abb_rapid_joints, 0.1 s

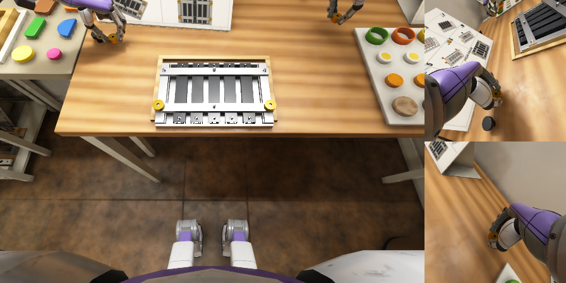R joints 105 50 -93 57 105 -45 -25, 653 -347 63, 0 -1 -100, 90 43 0, 19, tips 15 27 124, 24 59 125, 6 62 125, -10 40 59. L joints 109 45 -105 56 135 -57 -73, 601 278 39, 0 0 -100, -40 92 0, 19, tips 15 -28 124, 24 -61 126, 6 -63 125, -10 -41 58. Torso joints 455. Base. Head 0 69. Camera 132 0 434, 36 0 -93, 0 -100 0
T_ROB_R: MoveAbsJ [105.3,49.6,-92.6,56.8,105.3,-45.3,-25.4], vmax, fine, tool0;
T_ROB_R: g_MoveTo 19.0;
T_ROB_R: Set_thumb [15.3,26.9,124.2];
T_ROB_R: Set_index [23.7,59.3,125.1];
T_ROB_R: Set_middle [6.3,62.5,125.4];
T_ROB_R: Set_ring [-9.8,40.3,58.7];
T_ROB_L: MoveAbsJ [108.7,45.4,-105.1,55.6,134.7,-56.9,-73.1], vmax, fine, tool0;
T_ROB_L: g_MoveTo 19.3;
T_ROB_L: Set_thumb [14.6,-28.0,124.0];
T_ROB_L: Set_index [24.3,-61.3,125.5];
T_ROB_L: Set_middle [6.2,-63.2,124.9];
T_ROB_L: Set_ring [-9.9,-41.2,57.5];
Set_torso [454.8];
Set_base [0.0,0.0,0.0];
Set_head [-0.1,68.8];

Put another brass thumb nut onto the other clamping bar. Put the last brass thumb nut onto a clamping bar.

T_ROB_R: MoveAbsJ [105.9,50.3,-89.6,58.0,108.5,-50.7,-34.4], vmax, fine, tool0;
T_ROB_R: g_MoveTo 4.0;
T_ROB_R: Set_thumb [16.4,40.0,121.2];
T_ROB_R: Set_index [22.6,53.1,123.0];
T_ROB_R: Set_middle [6.1,55.8,123.0];
T_ROB_R: Set_ring [-9.8,41.1,57.3];
T_ROB_L: MoveAbsJ [111.4,47.2,-105.7,59.7,133.0,-56.1,-68.5], vmax, fine, tool0;
T_ROB_L: g_MoveTo 4.3;
T_ROB_L: Set_thumb [16.5,-43.2,119.9];
T_ROB_L: Set_index [22.8,-54.2,123.4];
T_ROB_L: Set_middle [5.5,-56.8,122.8];
T_ROB_L: Set_ring [-9.9,-41.3,57.1];
Set_base [0.1,0.0,0.0];
